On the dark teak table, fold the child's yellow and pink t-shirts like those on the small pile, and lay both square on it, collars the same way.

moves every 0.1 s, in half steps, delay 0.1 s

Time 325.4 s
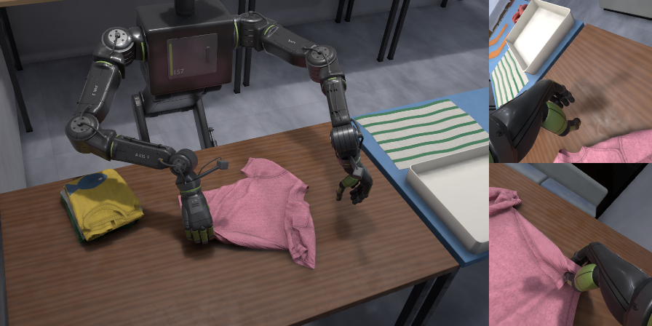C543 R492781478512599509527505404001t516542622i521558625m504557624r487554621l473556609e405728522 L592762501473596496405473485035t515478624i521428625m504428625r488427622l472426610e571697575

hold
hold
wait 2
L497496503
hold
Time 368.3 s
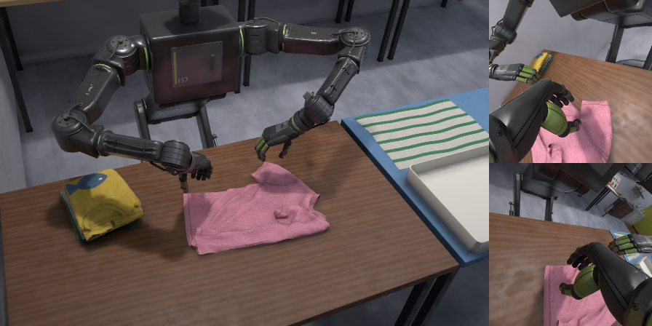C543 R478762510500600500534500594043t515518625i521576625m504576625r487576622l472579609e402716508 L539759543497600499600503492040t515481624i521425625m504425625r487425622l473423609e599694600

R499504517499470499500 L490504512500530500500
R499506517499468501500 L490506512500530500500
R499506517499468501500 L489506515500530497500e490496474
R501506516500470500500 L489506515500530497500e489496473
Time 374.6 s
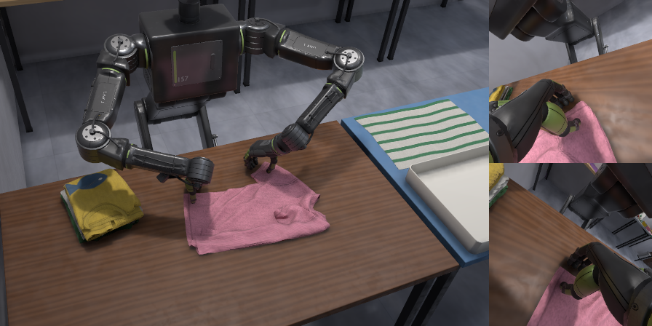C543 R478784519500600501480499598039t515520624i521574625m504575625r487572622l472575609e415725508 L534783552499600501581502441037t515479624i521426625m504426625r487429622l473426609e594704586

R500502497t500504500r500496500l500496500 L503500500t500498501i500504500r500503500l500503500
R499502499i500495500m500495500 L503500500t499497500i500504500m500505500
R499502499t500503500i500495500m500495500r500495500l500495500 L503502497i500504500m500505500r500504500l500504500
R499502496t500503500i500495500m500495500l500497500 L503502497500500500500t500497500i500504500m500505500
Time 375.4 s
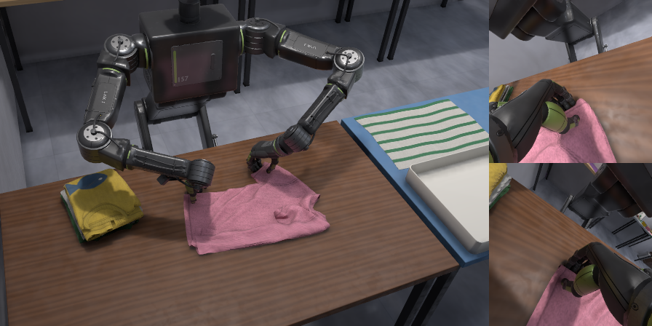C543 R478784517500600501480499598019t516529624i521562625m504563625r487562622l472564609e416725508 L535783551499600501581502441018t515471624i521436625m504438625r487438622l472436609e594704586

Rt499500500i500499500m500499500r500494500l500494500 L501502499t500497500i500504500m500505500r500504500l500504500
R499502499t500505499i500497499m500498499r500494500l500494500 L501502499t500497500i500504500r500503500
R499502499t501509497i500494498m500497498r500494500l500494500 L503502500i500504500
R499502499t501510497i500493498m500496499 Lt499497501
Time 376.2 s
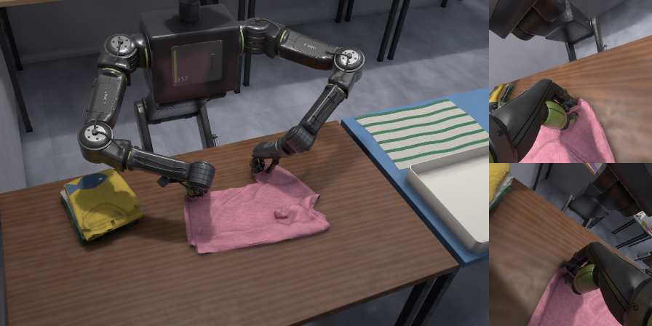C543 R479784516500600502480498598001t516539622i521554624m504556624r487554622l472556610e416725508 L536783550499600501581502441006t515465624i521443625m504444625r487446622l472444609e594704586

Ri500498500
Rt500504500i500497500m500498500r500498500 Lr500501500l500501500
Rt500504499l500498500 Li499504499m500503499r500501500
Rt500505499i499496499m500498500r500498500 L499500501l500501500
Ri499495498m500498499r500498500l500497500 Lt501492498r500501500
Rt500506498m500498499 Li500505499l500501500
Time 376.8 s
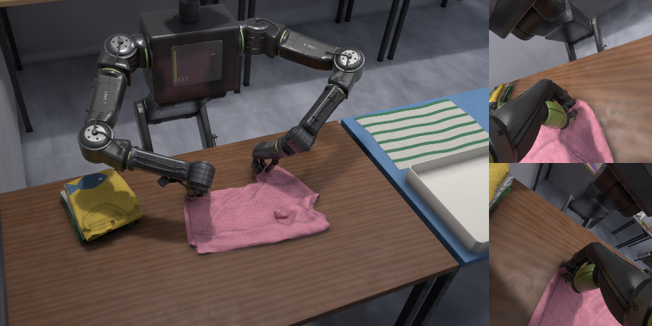C543 R478784516500600502480498598000t516540623i521554625m504554624r487551622l472552610e416725508 L536783550499600501581502441000t516461623i520446625m504447625r487450622l472448609e594704586

Rr500498500 Lm501503499r500501500
Rm500498500 Lt501491497r500502500l500501500
Li500506498m501504499l501502500
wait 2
Lm500504498
hold
R500496500499500499500 L499496501
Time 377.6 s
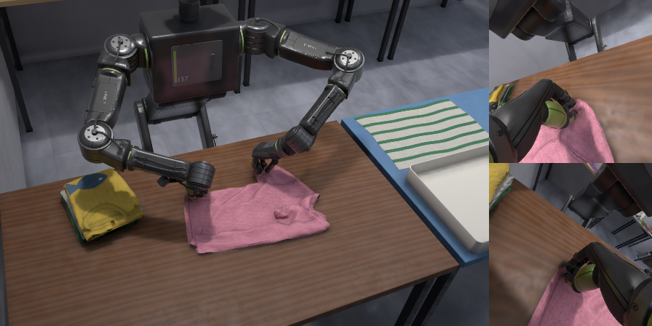C543 R478784516500600502480498598000t515540623i521554625m504553625r487549622l472552610e416725508 L536783550499600501581502441000t516461624i521447625m504448625r487452622l473451609e594704586

R500492500497498500500 L499492501499502499500
R500488500496498498500 L499486501497502497500
R500482500493498498500 L500480500497502497500
R499480499493498498500 L500476500497504497500
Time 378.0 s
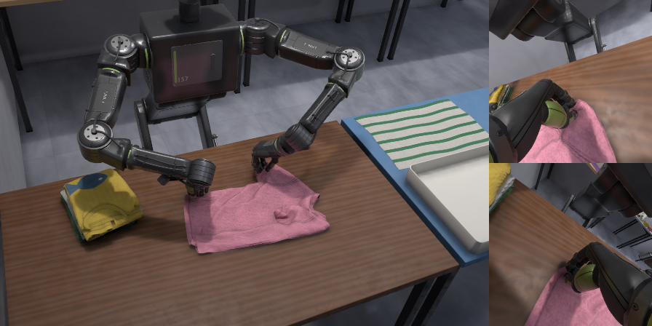C543 R479782516501600498479502598000t515540623i521554625m504553625r487549622l472552610e416724508 L536780550500600500580500440000t516461624i521447625m504448625r487452622l473451609e594703587

R500480497494500500500 L499478499497504494500
R499486499496500498500 L499482499
R499490499 L499486499499502499500
hold
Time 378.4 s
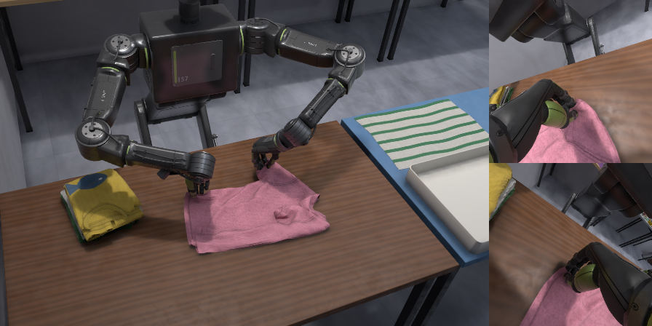C543 R479779515501600495478505597000t515540623i521554625m504553625r487549622l472552610e415722508 L537777550503600498579497438000t516461624i521447625m504448625r487452622l473451609e594701586

hold
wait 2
R499498501
L499494501e497490497
R499498501500498500500 L499488499500502500500
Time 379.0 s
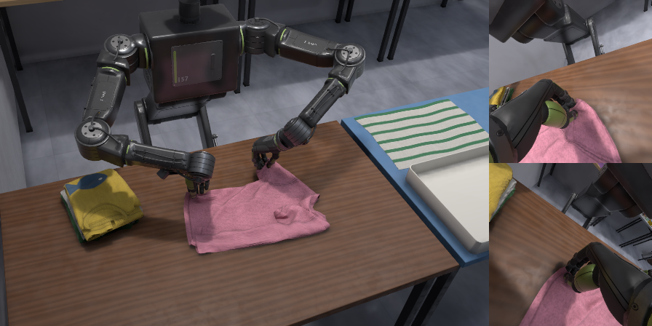C543 R479779515501600495478505597000t515540623i521554625m504553625r487549622l472552610e415722508 L537777549503600498579497438000t516461624i521447625m504448625r487452622l473451609e594701586

R499500499 L502478493499506499500
R500500497501498501500 L503468486499508499500
R500500497503496500500 L504464483499508499500
R502500496503496500500 L505462479499510499500
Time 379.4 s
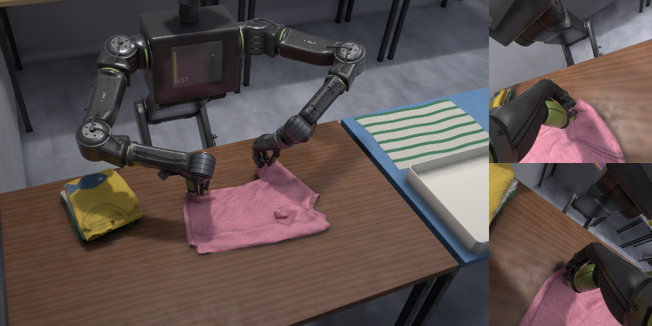C543 R479779514501600496477504597000t515540623i521554625m504553625r487549622l472552610e416723507 L537771547503600497576496435000t516461624i521447625m504448625r487452622l473451609e593697585

R500498494503496500500 L507462475499512499500
R500496494 L505466473499512499500
R502494493500498500500 L506466471500512500500
R502490490 L509466468501514499500e479484471
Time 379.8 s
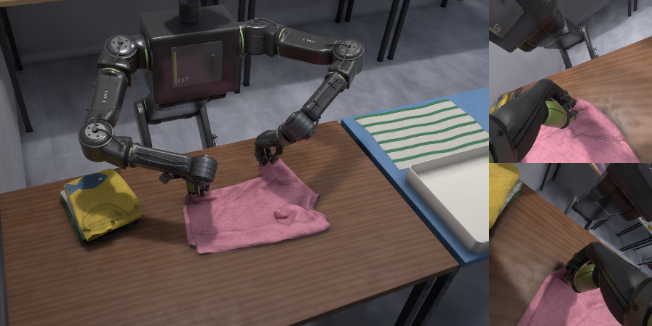C543 R480779513501600498474502597000t515540623i521554625m504553625r487549622l472552610e418722507 L539764541503600496570495429000t516461624i521447625m504448625r487452622l473451609e591694581

R502488490500498500500 L510468464500514500500e476484468
R502486490 L510472461499514499500
R503488489 L510478461499516499500
R502492487500498500500 L509486459500516500500
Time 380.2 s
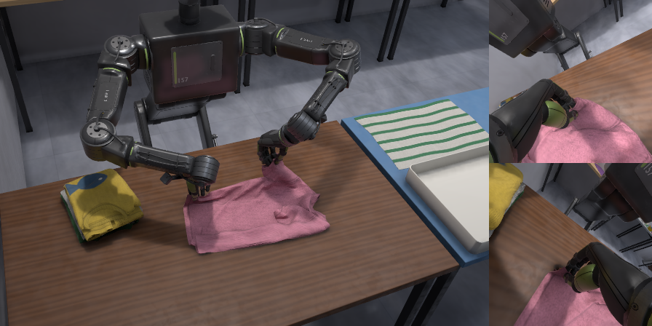C543 R480777511501600498473502596000t515540623i521554625m504553625r487549622l472552610e419721507 L541758534503600496563495422000t516461624i521447625m504448625r487452622l473451609e587692577

R502496487 L509494459500514500500
R502498487 L509498459500516500500
R502498487 L512498457499516499500e466500466
R502498487500498500500 L512500457499516499500
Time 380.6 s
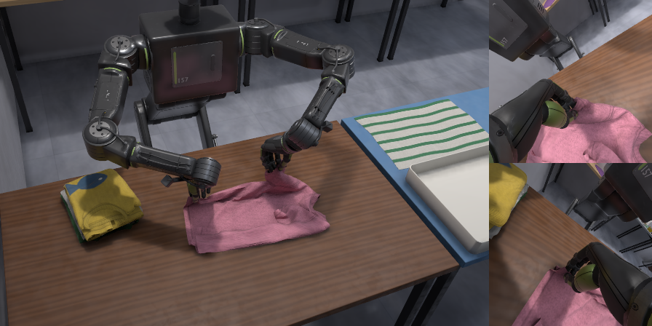C543 R481776507501600499472502596000t515540623i521554625m504553625r487549622l472552610e421721507 L544757524502600496551496414000t516461624i521447625m504448625r487452622l473451609e579693567

R503498486e513494499 L512502457499516499500
R505498487e514490498 L512504457499516499500
R503500489497498500500 L512506459500516500500
R502502490 L510508464500516500500
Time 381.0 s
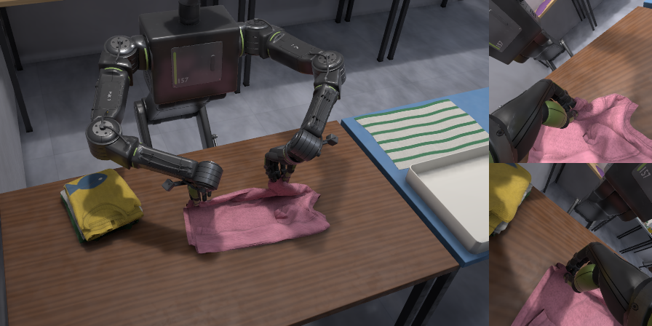C543 R482776504501600499471502596000t515540623i521554625m504553625r487549622l472552610e423719507 L547757514502600496541495409000t516461624i521447625m504448625r487452622l473451609e571695560

R502502490500498500500 L507514464499518499500
R502506490 L509522465499518499500
R502508490 L508526471499516499500
R503510492500498500500 L508530473499514499500
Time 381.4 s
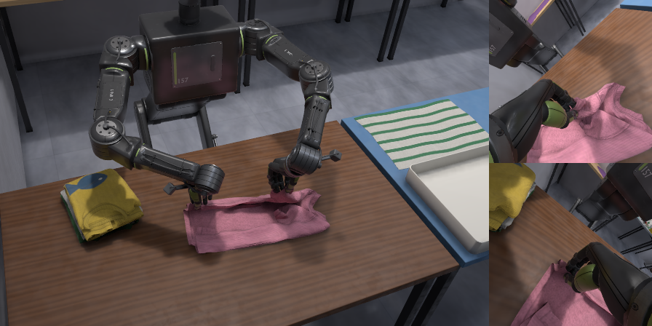C543 R483778502501600498470502595000t515540623i521554625m504553625r487549622l472552610e425720507 L549761506501600496530495405000t516461624i521447625m504448625r487452622l473451609e564699555

R502508496 L505526479499512499500
R500506497 L503518486500510500500
L502510493
hold
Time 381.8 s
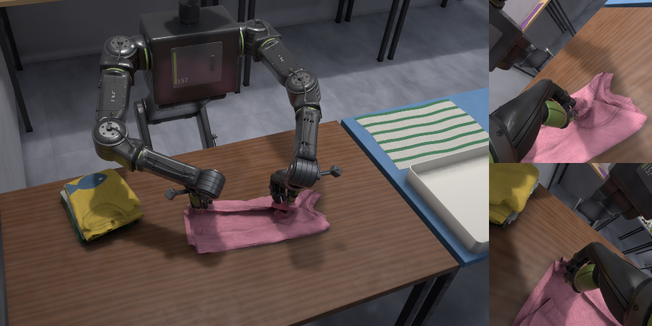C543 R483780500500600499469501595000t515540623i521554625m504553625r487549622l472552610e427721507 L550767501501600496521496402000t516461624i521446625m504449625r487452622l473451609e554705550

L500498503499500499500
hold
hold
hold
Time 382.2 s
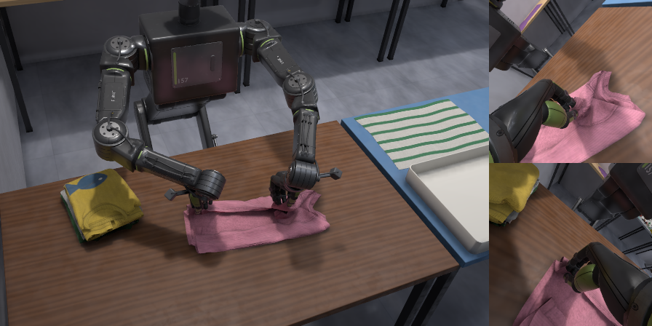C543 R483780500501600498469502595000t515540623i521554625m504553625r487549622l472552610e427721507 L550767501501600495520495402000t516461624i521446625m504449625r487452622l473451609e554705550

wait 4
R500498500 L498502504
R500500500 L500508506499500501500
R500500497 L500514506
R502502496 L500518506
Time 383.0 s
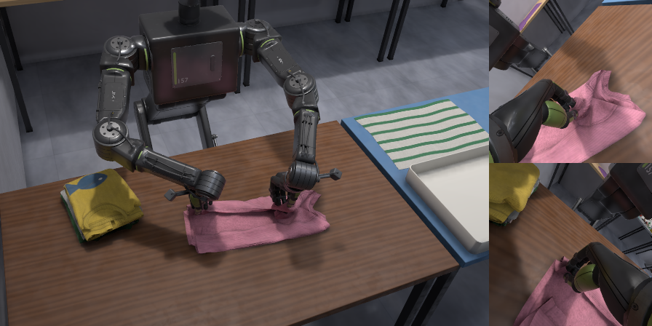C543 R483780500501600498469502595000t515540623i521554625m504553625r487549622l472552610e427721507 L550769501501600495521495402000t516461624i521446625m504449625r487452622l473451609e555705550

R500502494 L500522506499500499500
R497502494 L500524506
R497500494 L498522507497500500500e500506497
R499500496 L498520507
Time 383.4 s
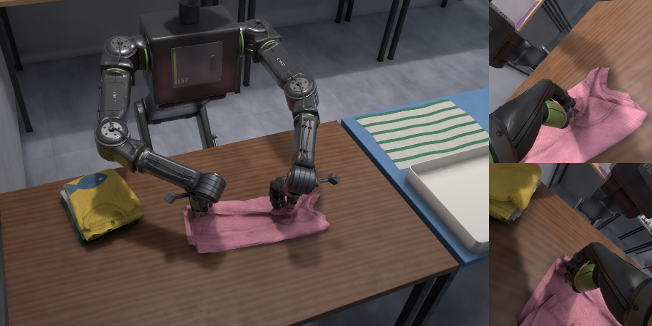C543 R483781498501600499469502595000t516540623i521554625m504553625r487549622l472552610e428721507 L550774501501600494521494402000t516461624i521447625m504449625r487452622l473451609e555708550

R500500497 L501514507
R500500497 L501510504
L500504503
hold
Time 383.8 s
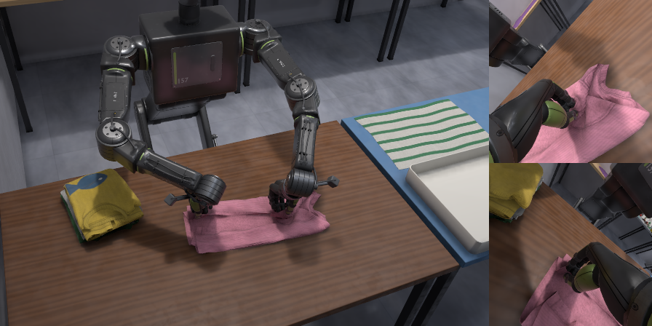C543 R483781497500600499469502595000t516540623i521554625m504553625r487549622l472552610e429721507 L550778502501600493521493402000t516461624i521447625m504449625r487452622l473451609e556709551

hold
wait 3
L501498504
hold
hold
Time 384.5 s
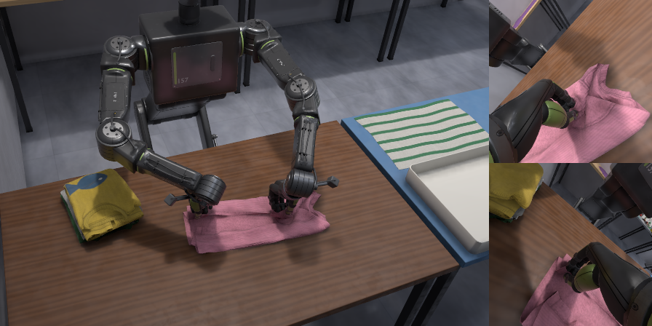C543 R483781497500600499469502595000t516540623i521554625m504553625r487549622l472552610e429721507 L550778502501600493521493402000t516461624i521447625m504449625r487452622l473451609e556709551

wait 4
R500498503496500498500i500495499 L500498503497500500500t500491497i499505498
R500498503493500498500t500501500i500499500m500503500r500505500l499505500 L500498503496500498500t499496498i499501499m500498499r500495500l499495501
R501496499493500498500t500495501i500505500m500507500r500508500l499509500 L500496500494500500500t499504500i500494500m500492500r501494499l499489501
R502498496493500498500t500492502i500509501m500509501r500513500l499513500 L500496497494500500500t499506500i500493500m500491500r500488500l500487500
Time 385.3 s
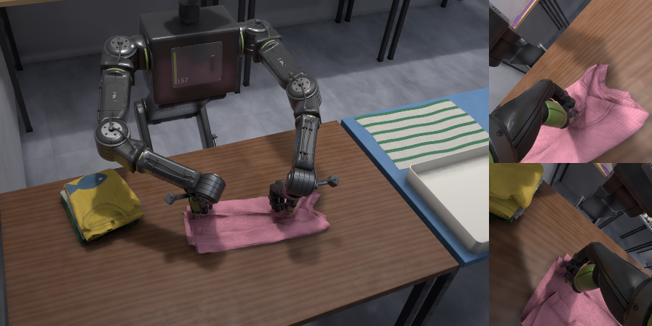C543 R483781497501600496469504595000t515539623i521554625m504554625r487550622l472552610e428721507 L551777502502600492521492403000t516461624i521446625m504448625r487452622l473450609e557708551

R500498494493500498500t500488502i500512501m500510501r501509499l501513500 L502498496496500498500t499513501i500488500m500486501r500484501l500485500
R500498494494500497500t500492501i500508501m500506501r500509500l501507500 L502498496494500497500t500508501m500493501r500491500l501494499
R503498494494500497500t500492500i500508500m500507500r500509500l501508500 L500498497493500498500t500509501i500486500m500492501r500490500l500492500
R502498496493500498500t500497500i500503500m500503500r500506500l500503500 L500498497494500500500i500489500m500496500l500494500
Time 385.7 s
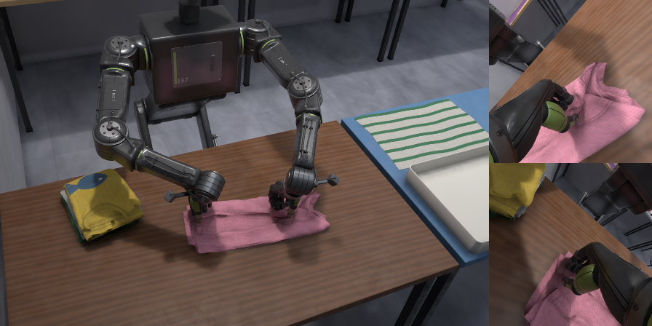C543 R484781495503600491469509595020t515529625i521565626m504564625r488562621l473567610e427720507 L551777501503599488520488403020t515471624i521436625m504435625r488436622l472434610e558707552

R502498496493500498500t500494500i500506500m500506500r500507500l500507500 L500498497t500506500i500488500m500494500r500492500l500492500
R502498496496500498500 L502498496497500500500
R502498493496502498500 L502498493494500500500t500503500
R505496487494502497500t500498500m500502500 L505496490493498498500i500499500
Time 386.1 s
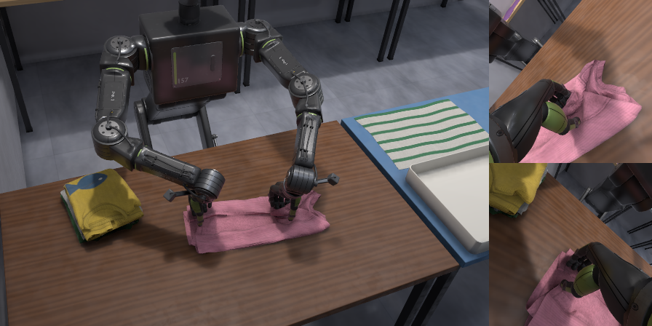C543 R484781493504599487470514594033t515523625i521572626m504571626r488572622l473574610e426720507 L551777499503599485520484403037t515477624i521422625m504428626r488428622l473426609e559707552

R505496479493502498500 L508494485492496497500i500501501l500499500
R508494473492502497500 L508494479490494498500i500502501
R507492478492504497500 L509492481490492498500i500503501
R505490485493508498500t500499500r500501500 L509490486490490498500t500501500i500503500m500499500r500499500
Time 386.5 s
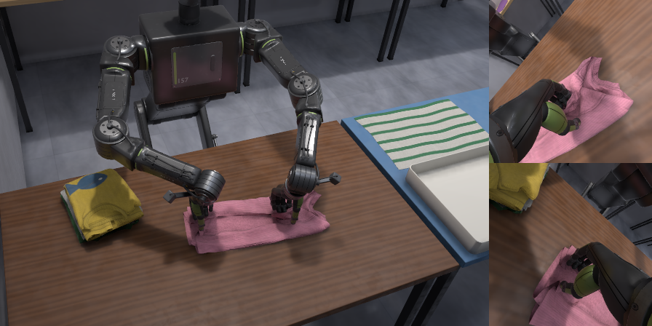C543 R486781488506598482472519594035t515522625i521572626m504572626r488572622l473575610e428719507 L553777494505598479524478405038t515478625i521423626m504428626r488428622l473425609e558707551

R503484492494514500500 L506482492493486498500i500504500
R503476497497518500500i500501500m500501500r500501500l500501500 L506478497499482499500l500499500
R503468500501520499500 L507472499500482500500
R503462500503520500500e496478498 L506466500501482501500
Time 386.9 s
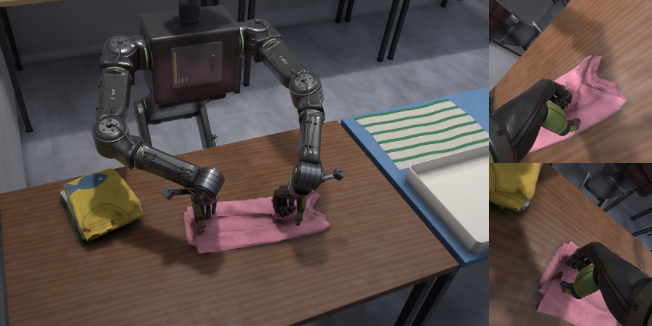C543 R487777486504597478482522596037t515521624i521573626m504573626r488573622l473575610e427717506 L555773492509597476534475409037t515479625i521427626m504427626r488427622l472425609e558705552

R501458501501520501500 L508464503503484500500
R501458501500518500500t500499500 L507466505500486500500
R501466501501512499500 L507470505500488500500
R503476503500508500500 L504478504500492500500
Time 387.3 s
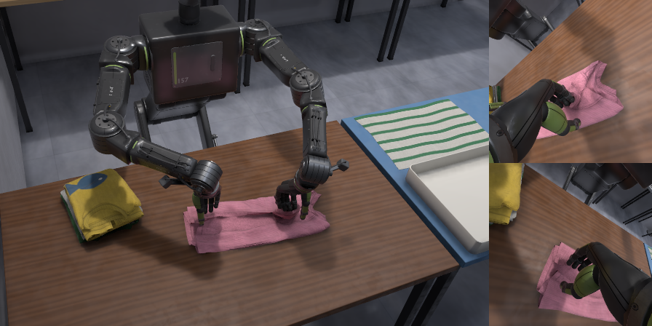C543 R487769486501598479495521598037t515521624i521573626m504573626r488573622l473576610e426713506 L556767492511597478543476413037t515479625i521427626m504427626r488427622l472424609e559703552

R501488504 L500488503
R500494503
L500498503500500500500
hold
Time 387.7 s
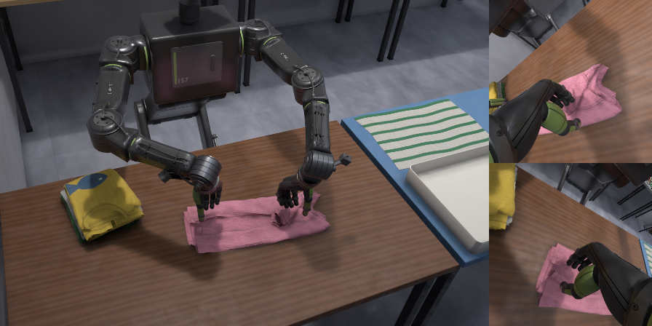C543 R487766486501598479499521598038t515520624i521573626m504573626r488573622l473576610e425712506 L557764492512597479547476415037t515479625i521427626m504427626r488427622l472424609e560702552

hold
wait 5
B505504500
B514513500
B522520500
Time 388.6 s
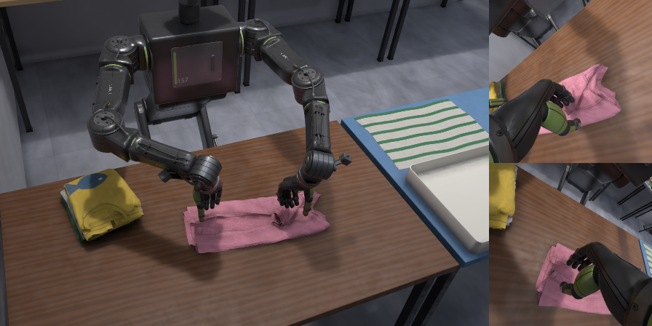C543 R489766485501598478499522598038t515520624i521573626m504573626r488573622l473576610e428712504 L559763491512597478546475415037t515479625i521427626m504427626r488427622l472424609e562702551

R510502499501500501500 B522520500
B515513500
hold
hold
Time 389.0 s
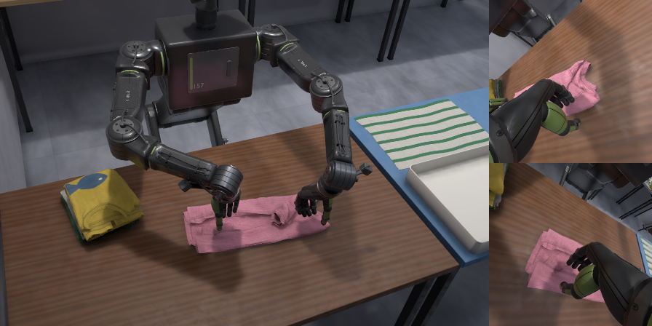C543 R500767480500598479498521598038t515520624i521573626m504573626r488573622l473576610e436712500 L570765486511597479547477415037t515479625i521427626m504427626r488427622l472424609e571702547

hold
hold
hold
hold
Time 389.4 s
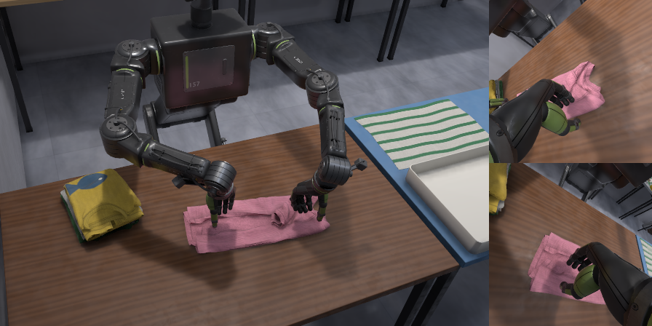C543 R497766481501598479499521598038t515520624i521573626m504573626r488573622l473576610e436712500 L567764487512597479547476415037t515479625i521427626m504427626r488427622l472424609e570702547

hold
hold
R497496503
hold
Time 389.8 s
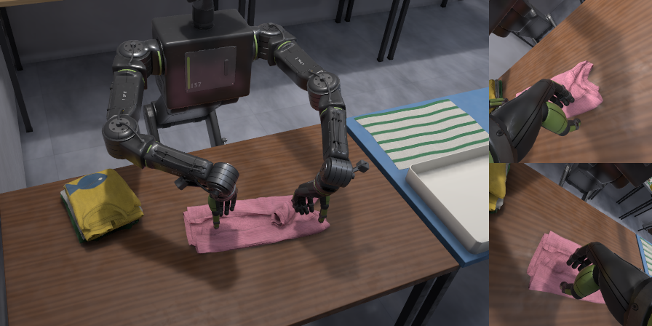C543 R498766480501598479499521598038t515520624i521573626m504573626r488573622l473576610e436712500 L567764487512597479547476415037t515479625i521427626m504427626r488427622l472424609e570702547

R505496506500502500500 L501498504500498500500
R512492513500508500500 L501498504499494501500
R520486522501514499500 L504498507499488501500
R531482531503522500500r500501500 L504496510500482503500
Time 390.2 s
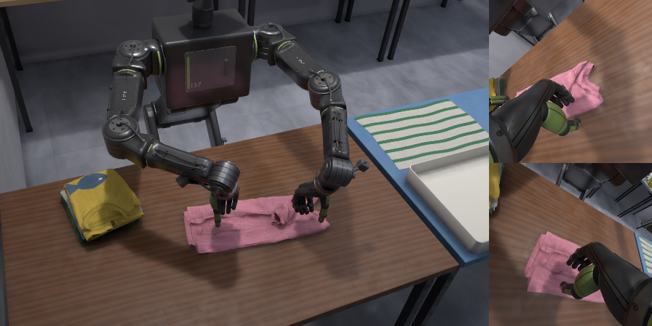C543 R499766482500598479503521598038t515520624i521573626m504573626r488573622l473576610e436712500 L568764487512597479549476417037t515479625i521427626m504427626r488427622l472424609e571702547

R539480537503526500500 L505496512498480504500t500501500i500499500m500499500r500499500l500499500
R545480540504530499500 L508498512497476506500
R546480542504532499500 L508498512497474506500
R549480542504532499500 L508498512498476504500
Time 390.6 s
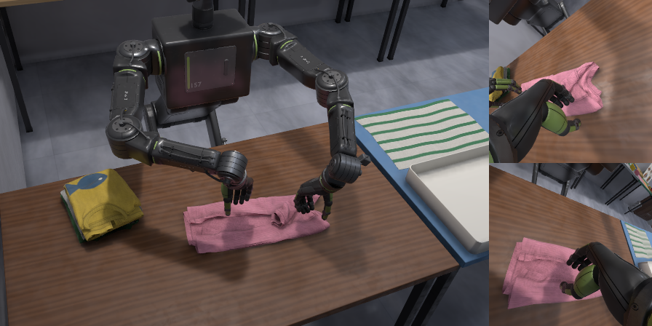C543 R510761491496598482526518595038t515520624i521573626m504573626r488574622l473576610e439712500 L570764489512597480565477428038t515480625i521426626m504426626r488426622l472424609e578702551

R548482538503530497500i500501500m500501500l500501500e517492501 L507496510498476504500
R548486538503530497500 L507496510498474504500
R546488536503532500500 L505498509497476503500
R548490535503532500500 L507498507497476506500
